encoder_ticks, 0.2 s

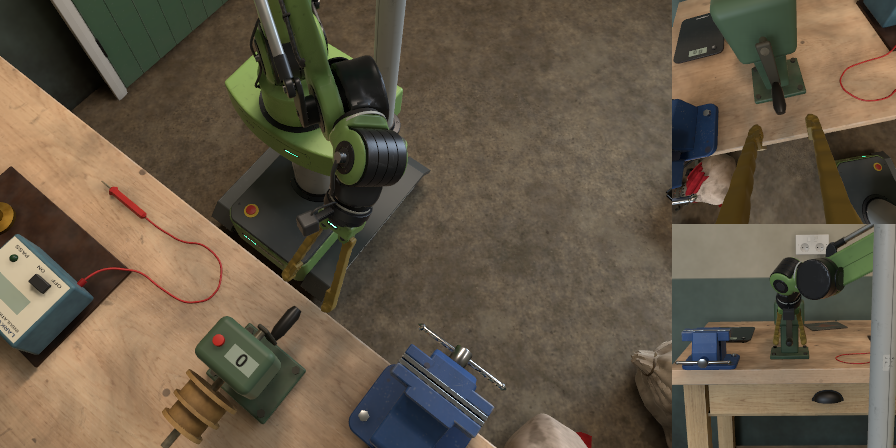R joints -58 -4 117 -32 72 64, 448 398 944, 58 0 -81, -1 -100 0, 66. Torso joints 40. Camera 595 602 1751, -30 -27 -92, -63 78 -3
1391,1997,3379,1684,2864,2773,66,40

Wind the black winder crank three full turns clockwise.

1396,2012,3404,1658,2850,2774,66,40
